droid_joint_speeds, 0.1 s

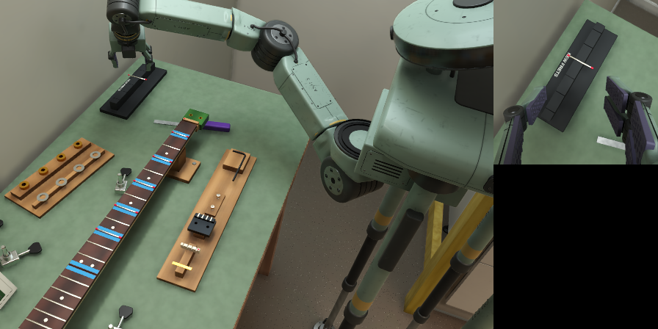R joints 39 114 -85 70 -98 102 84, 873 -109 1048, 26 -39 -88, -83 -55 0, 72. Torso joints 608. Base. Camera 235 775 1750, 21 -67 -71, -92 -38 9

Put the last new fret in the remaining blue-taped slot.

[-0.50, -0.24, -0.42, -1.17, -0.21, 0.11, 0.33, 0.40, 0.000, 0.000, 0.000, 0.00]
